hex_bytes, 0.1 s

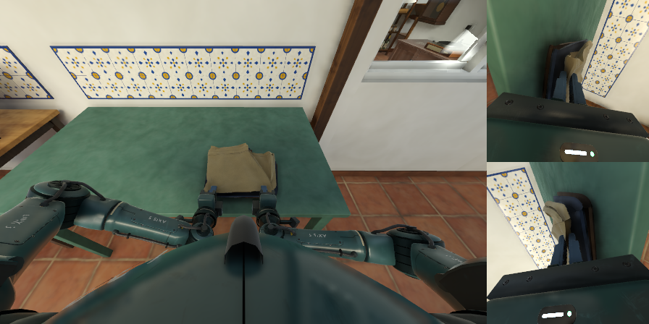R 75 524 331, 2 37 93, -3 93 -37, 6. L -109 526 331, 2 38 92, 2 -92 38, 8. Base. Head 0 48. Camera 1382, 0 74 67, 100 0 0

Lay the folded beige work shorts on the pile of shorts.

8038167EF80F815806F3F7FE7F27FA800800800F2A800800800800800
